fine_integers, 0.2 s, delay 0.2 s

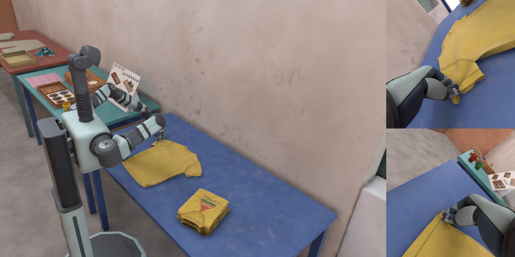R 271 183 14, -11 -3 -99, -4 100 -3, 0, tips 13 37 105, 18 42 106, 4 43 105, -11 38 102. L 554 264 14, -7 -10 -99, -56 82 -5, 0, tips 12 -31 105, 17 -43 106, 4 -42 105, -10 -39 102. Base. Camera -253 -1327 1151, 48 71 -51, 83 -55 2
27070,18259,1417,610,-30268,448,0,1270,3705,10493,1774,4245,10560,366,4265,10522,-1095,3840,10246,55392,26401,1430,8939,-29096,1230,0,1244,-3147,10549,1692,-4252,10555,396,-4177,10498,-1040,-3874,10189,0,0,0

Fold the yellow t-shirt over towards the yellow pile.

27076,17993,1260,597,-30259,495,0,1868,7785,7871,1500,1780,9141,447,2915,9737,-1087,3893,10233,55296,26457,1135,8942,-29047,1200,0,1975,-7501,7662,1481,-1740,9058,429,-2974,9815,-1036,-3839,10182,25,9,-3
